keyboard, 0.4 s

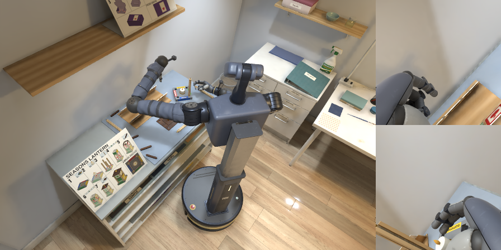R 115 1289 1365, -98 -1 -22, -22 7 97, 38, tips 15 20 124, 23 73 125, 6 73 125, -10 41 63, -21 39 58. L -167 1096 1246, 0 100 0, 60 0 -80, 54, tips 15 1 124, 15 -94 125, 6 -43 75, -10 -40 66, -21 -39 60. Base. Camera 1415, 3 79 61, 100 -4 0

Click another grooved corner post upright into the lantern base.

R> ring 0 -1 2 L> x1
